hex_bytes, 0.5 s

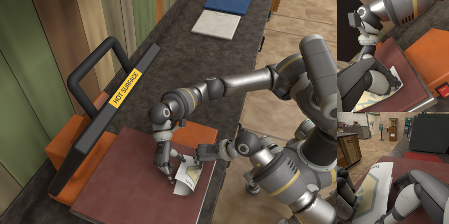R 34 782 442, 54 79 -29, -45 -2 -89, 57, tips 13 -11 103, 13 81 106, 5 37 62, -8 34 56, -18 33 50. L 119 780 484, -13 99 4, 95 14 -28, 0, tips 11 -38 104, 19 -39 104, 3 -42 105, -11 -38 102, -23 -40 92. Camera 892, 0 74 67, 100 -1 0

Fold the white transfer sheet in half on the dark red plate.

80080080080080080058480383180C80681B7F38008008008008008008008008007FA7DD723800800800FFE800800800800800800800800800800800800800800800
